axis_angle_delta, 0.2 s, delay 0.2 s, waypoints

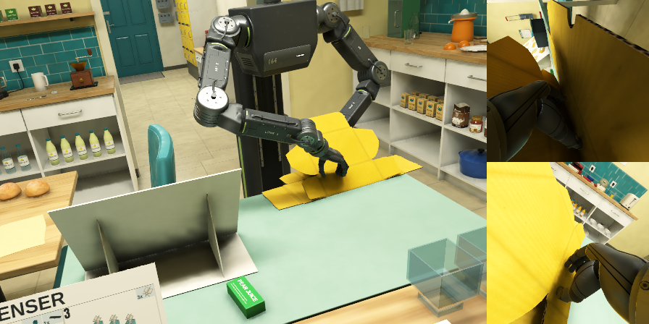R 374 -30 57, -18 4 -98, 23 97 0, 36, tips 10 16 103, 17 66 105, 3 63 104, -11 69 102, -23 70 92. L 339 72 8, 81 5 -58, -11 99 -6, 72, tips 5 1 105, 12 -83 106, 3 -85 105, -10 -86 102, -23 -84 88. Base. Camera 1327 -800 636, -83 40 -39, 47 87 -11

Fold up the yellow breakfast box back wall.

right position: 0.9 -0.5 1.0; rotation: 0.21 0.85 -0.48 0.5; gripper: 4.7; thumb: 0.3 -0.7 0.1; index: 0.2 0.6 0.0; middle: 0.0 0.6 0.1; ring: 0.0 0.0 0.1; little: 0.0 0.1 -0.1
left position: 0.0 0.1 -0.4; rotation: 0.73 0.57 0.37 0.8; gripper: 7.7; thumb: 0.8 0.4 0.0; index: 0.5 -0.1 0.0; middle: 0.0 0.1 0.0; ring: 0.0 0.1 0.0; little: 0.0 -0.1 -0.1
base: 0.0 0.0 0.1
